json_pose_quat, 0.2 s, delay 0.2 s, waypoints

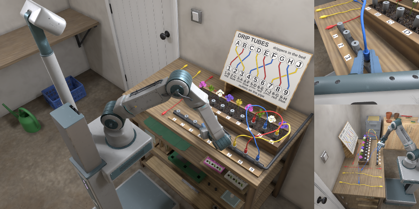R 428 -262 79, 45 78 -44, 86 -50 0, 12. Base. Camera -359 -851 1149, 46 57 -68, 72 -69 -9
{"arm": {"position": [0.428, -0.262, 0.079], "rotation": [0.264, -0.735, -0.423, -0.459], "gripper": 0.012}, "base": [0.000, 0.000, 0.000]}

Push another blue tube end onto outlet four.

{"arm": {"position": [0.429, -0.262, 0.069], "rotation": [0.259, -0.743, -0.424, -0.449], "gripper": 0.000}, "base": [0.000, 0.000, -0.001]}
